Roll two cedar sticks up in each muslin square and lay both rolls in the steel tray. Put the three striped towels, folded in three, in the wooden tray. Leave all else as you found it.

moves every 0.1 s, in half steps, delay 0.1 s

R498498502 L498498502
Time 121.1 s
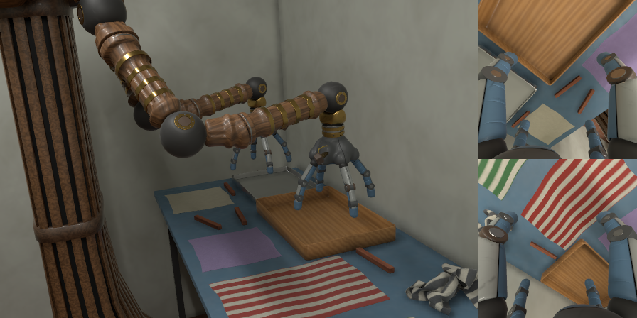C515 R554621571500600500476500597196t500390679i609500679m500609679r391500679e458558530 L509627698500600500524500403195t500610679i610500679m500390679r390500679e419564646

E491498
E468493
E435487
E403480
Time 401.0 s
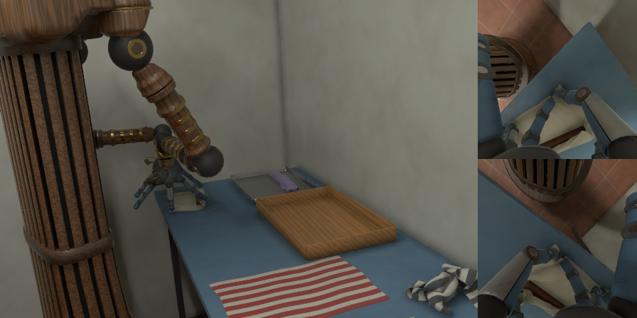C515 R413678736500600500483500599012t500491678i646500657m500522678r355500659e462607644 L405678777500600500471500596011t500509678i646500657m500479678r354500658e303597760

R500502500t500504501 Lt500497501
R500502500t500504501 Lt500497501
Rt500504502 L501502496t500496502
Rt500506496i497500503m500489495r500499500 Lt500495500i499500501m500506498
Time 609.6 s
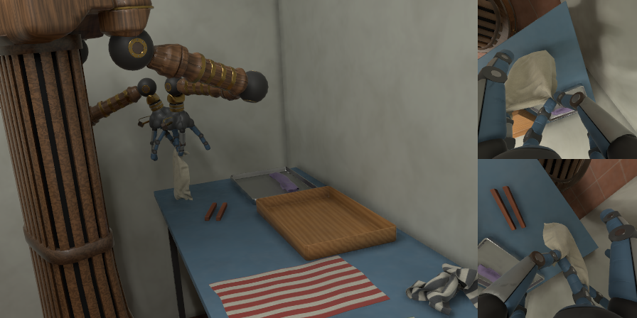C515 R427622747496599509463490592000t500496679i615500677m500514677r379500676e505551668 L418622783533594508446512583000t500503678i616500677m500485678r384500677e296587768

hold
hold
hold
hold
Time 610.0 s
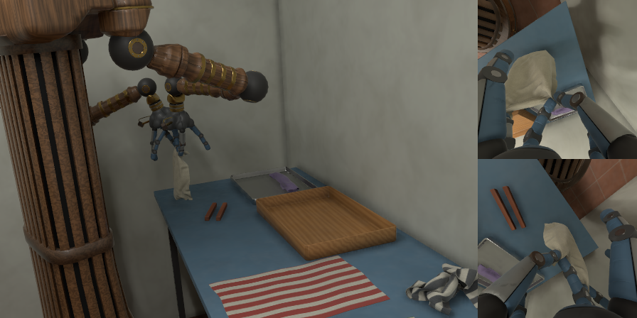C515 R427622747496599509463490592000t500496679i615500677m500514677r379500676e505551668 L418622783533594508446512583000t500503678i616500677m500485678r384500677e296587768

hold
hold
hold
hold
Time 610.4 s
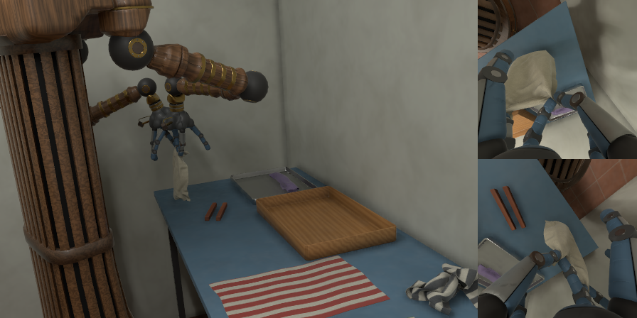C515 R427622747496599509463490592000t500496679i615500677m500514677r379500676e505551668 L418622783533594508446512583000t500503678i616500677m500485678r384500677e296587768

R501506498 L503506497502502501500
R504516498500502500500 L504516498502502504500
R507526498 L507524501501502506500
R508532499501504498500 L510530500499502507500
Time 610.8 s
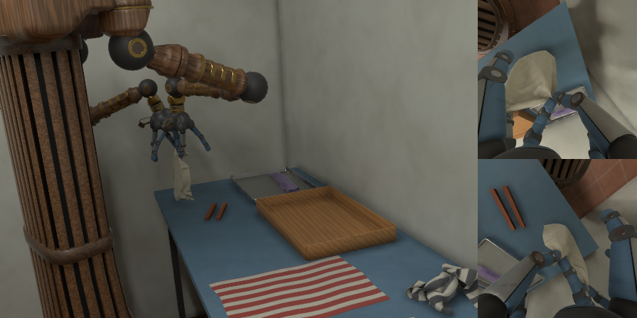C515 R428626747496599509464490593000t500496679i615500677m500514677r379500676e504553667 L419626783530595508447510584000t500503678i616500677m500485678r384500677e298587770

R511534499501504498500 L513532500499504507500
R513532500500504500500 L513532500501504506500
R516530503 L516530500501502506500
R519530502 L519530502499502507500
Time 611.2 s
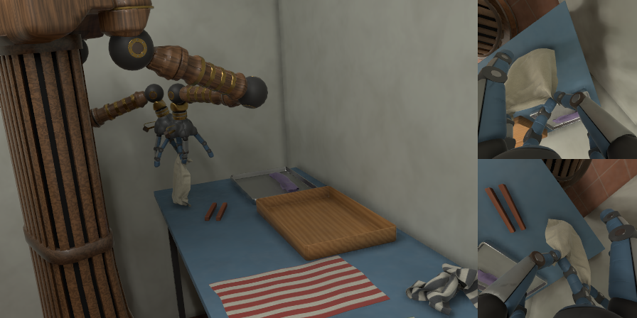C515 R430633748496600509466490594000t500496679i615500677m500514677r379500676e504557665 L422633784526596507448508585000t500503678i616500677m500485678r384500677e303588772

R522528502e502506491 L523528503499502507500
R523528503e503502493 L523526503499502507500
R523526503 L523526503499502507500
R522526502502502501500 L523526503499504507500
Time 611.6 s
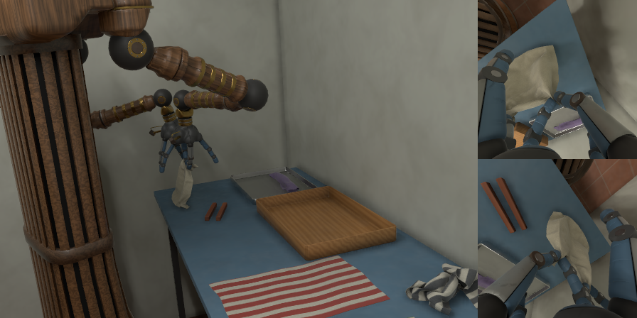C515 R436641750496600509466490594000t500496679i615500677m500514677r379500676e504558663 L427641785520598505449506586000t500503678i616500677m500485678r384500677e311588776

R522526502 L524524502501504506500
R524526502501502498500 L524524502501502506500
R526526503 L523526503499502507500
R523524503 L525526504499502504500
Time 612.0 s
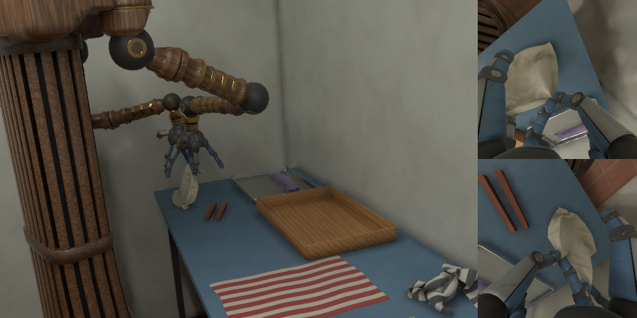C515 R441647751497599510467490594000t500496679i615500677m500514677r379500676e504561660 L433647787514599504451504587000t500503678i616500677m500485678r384500677e319588779

R525524504 L525524504499502504500
R525526504 L525524504501502506500
R526526503500502500500e500502497 L525522504500502503500
R524524502 L525522504500502503500
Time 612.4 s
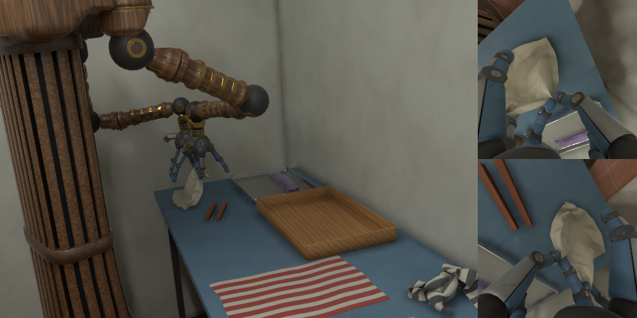C515 R446652752497599509468490594000t500496679i615500677m500514677r379500676e504562659 L438652788511599503453503588000t500503678i616500677m500485678r384500677e327588781

R526522503 L526524506500502503500
R526524503 L527524504500502503500
R526524503 L526522503501502506500
R525524504503502500500 L526522503501502506500
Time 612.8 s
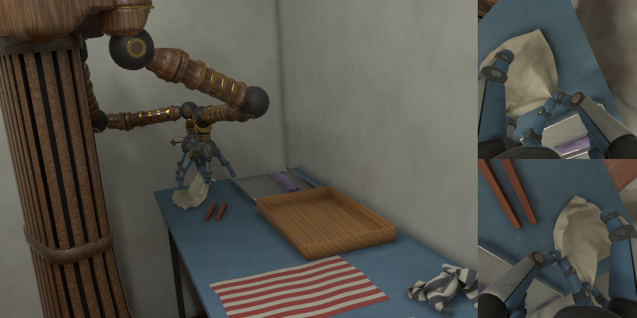C515 R453659754497600509468490594000t500496679i615500677m500514677r379500676e504564658 L444659790507600502454502589000t500503678i616500677m500485678r384500677e335588782

R526522506 L526522506500504503500
R527522504 L528520507500504503500
R527520504500500500500 L529520505500502503500
R529520503500502500500 L529520503500502503500
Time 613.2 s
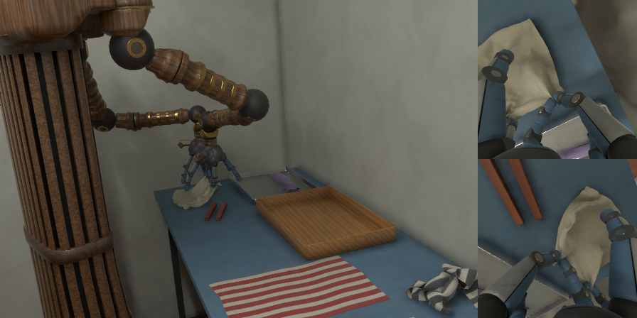C515 R459664755497599510469490594000t500496679i615500677m500514677r379500676e503566657 L450663791504600501456501590000t500503678i616500677m500485678r384500677e344587783

R530518504e499500504 L529518505500502503500
R532516505 L531516507500502503500
R532514505501502498500 L532514505502504501500
R529514505 L530512504500504500500
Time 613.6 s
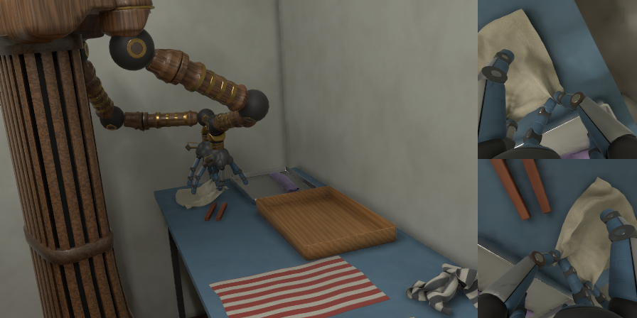C515 R466668757497599510470490595000t500496679i615500677m500514677r379500676e503566657 L457668793501600500458500591000t500503678i616500677m500485678r384500677e354586784

R525510504 L523510503500502500500
R517506501 L519506502
R508502499 L510502500502500501500
hold
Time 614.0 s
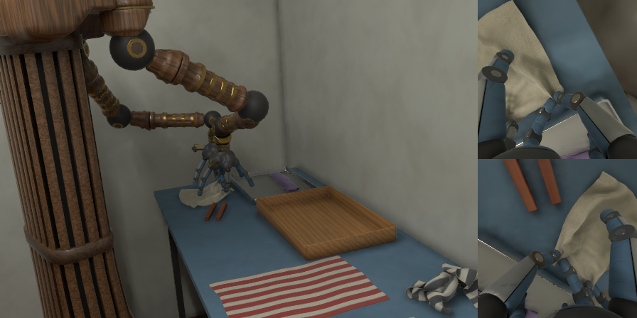C515 R470670758497599510470490595000t500496679i615500677m500514677r379500676e503566657 L462671794500600500459500591000t500503678i616500677m500485678r384500677e359585784

hold
hold
hold
hold
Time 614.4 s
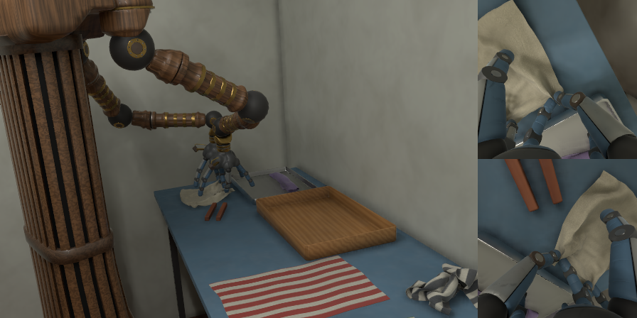C515 R471670758497599510470490595000t500496679i615500677m500514677r379500676e503566657 L462670794500600500459499591000t500503678i616500677m500485678r384500677e359585784

hold
hold
hold
hold
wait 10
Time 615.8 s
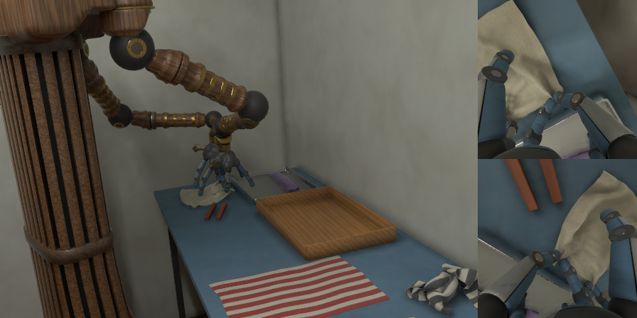C515 R471670758497599510471490595000t500496679i615500677m500514677r379500676e503566657 L462671794500600501459499591000t500503678i616500677m500485678r384500677e359585784

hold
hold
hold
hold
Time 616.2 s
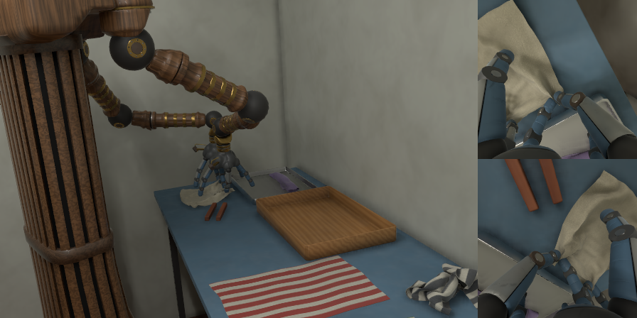C515 R471670758497599510471490595000t500496679i615500677m500514677r379500676e503566657 L462671794500600501459499591000t500503678i616500677m500485678r384500677e359585784

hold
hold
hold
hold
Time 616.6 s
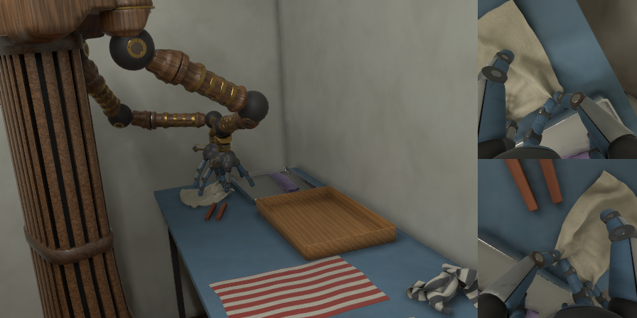C515 R471670758497599510471490595000t500496679i615500677m500514677r379500676e503566657 L462671794500600501459499591000t500503678i616500677m500485678r384500677e359585784

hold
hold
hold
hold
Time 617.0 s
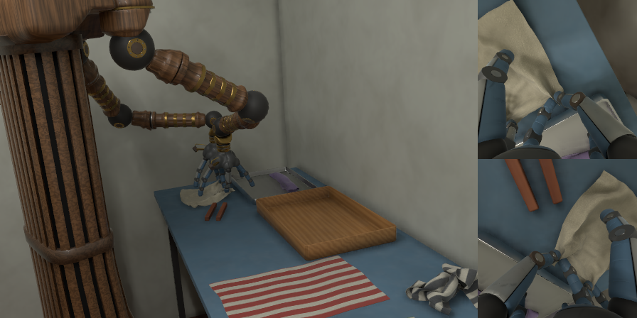C515 R471670758497599510471490595000t500496679i615500677m500514677r379500676e503566657 L462671794500600501459499591000t500503678i616500677m500485678r384500677e359585784

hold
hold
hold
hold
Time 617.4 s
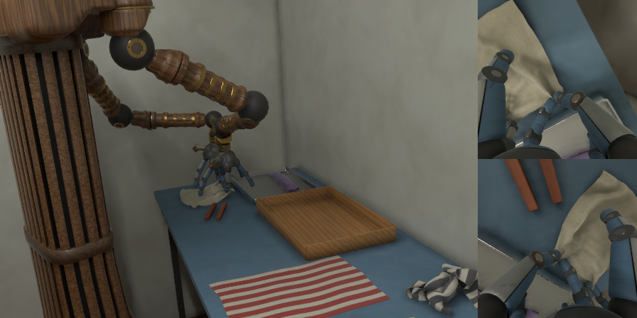C515 R471670758497599510471490595000t500496679i615500677m500514677r379500676e503566657 L462671794500600501459499591000t500503678i616500677m500485678r384500677e359585784

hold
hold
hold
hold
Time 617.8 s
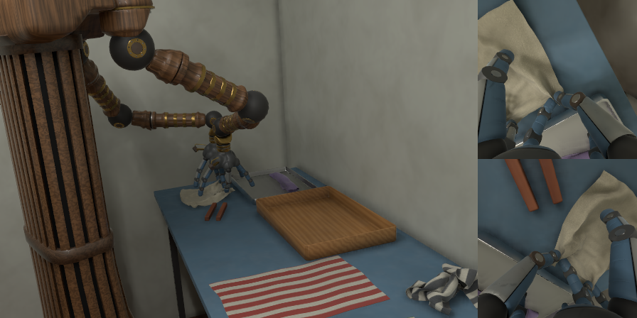C515 R471670758497599510471490595000t500496679i615500677m500514677r379500676e503566657 L462671794500600501459499591000t500503678i616500677m500485678r384500677e359585784

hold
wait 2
R493490497 L492488494500500497500
R485478493 L485478493501500496500
R478466490 L476466491502498494500
